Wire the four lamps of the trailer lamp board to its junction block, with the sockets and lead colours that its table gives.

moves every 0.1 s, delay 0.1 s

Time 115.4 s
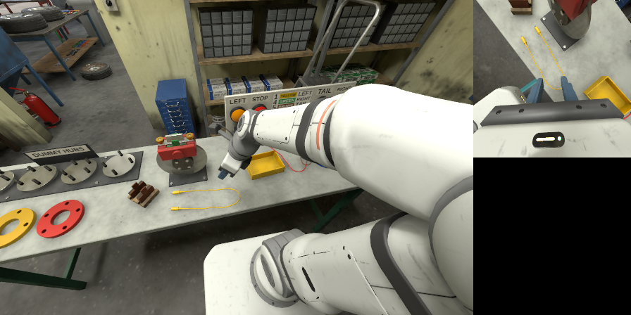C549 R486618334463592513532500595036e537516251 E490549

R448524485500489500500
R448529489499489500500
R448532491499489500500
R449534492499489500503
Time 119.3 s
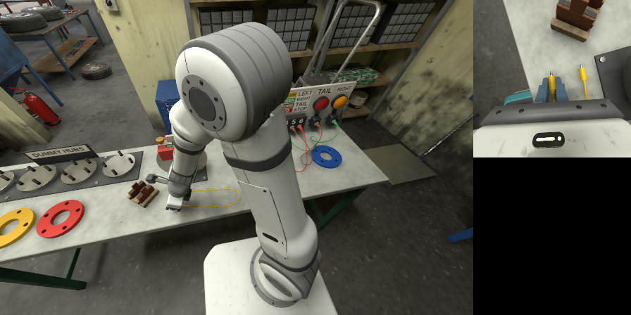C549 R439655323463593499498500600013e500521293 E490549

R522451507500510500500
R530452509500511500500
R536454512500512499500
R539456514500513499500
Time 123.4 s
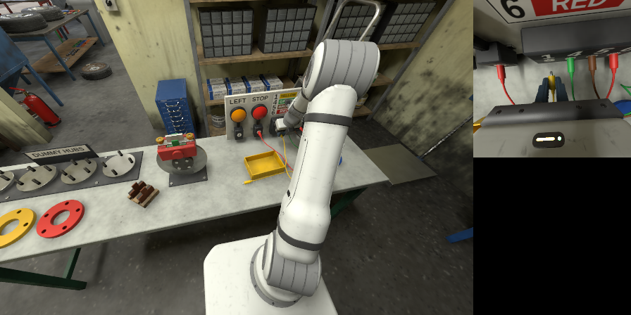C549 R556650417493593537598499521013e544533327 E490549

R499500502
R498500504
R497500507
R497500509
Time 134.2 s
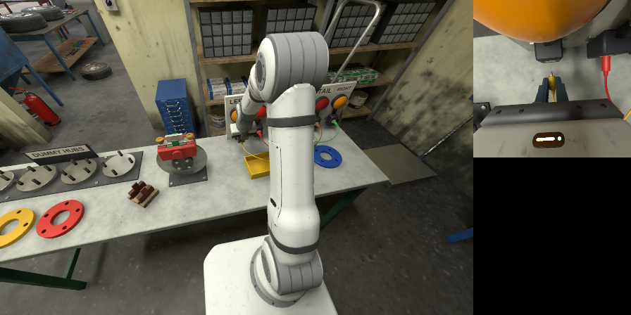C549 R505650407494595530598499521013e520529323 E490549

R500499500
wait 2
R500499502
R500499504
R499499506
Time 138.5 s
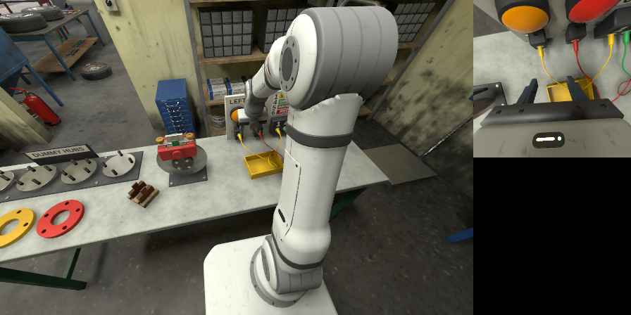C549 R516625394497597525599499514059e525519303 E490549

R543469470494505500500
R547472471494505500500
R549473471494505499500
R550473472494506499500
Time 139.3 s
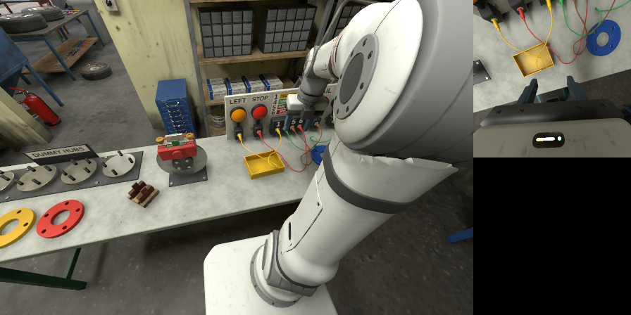C549 R555600369500599510600500499059e531514278 E490549

R527486485496503500500
R517491491
R508496496499501499500
R503498499
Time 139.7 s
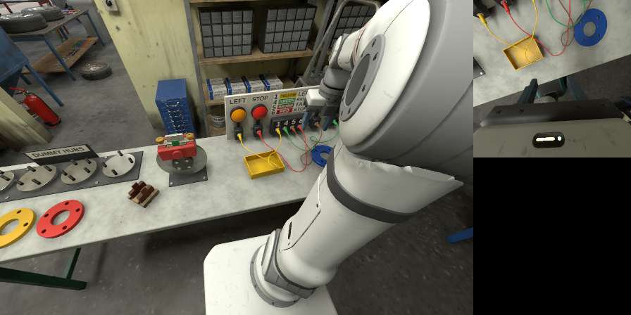C549 R565594363500600506600500495059e532514275 E490549

hold
hold
hold
hold
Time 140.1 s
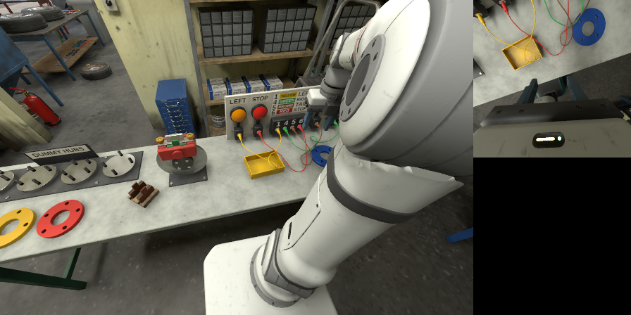C549 R565594363501600506600499495059e532514275 E490549

hold
hold
hold
hold
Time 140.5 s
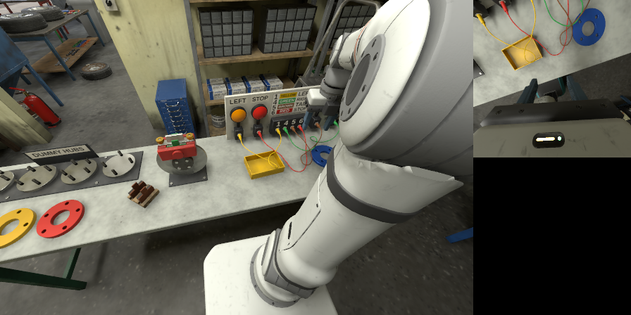C549 R565594363501600506600499495059e532514275 E490549

done
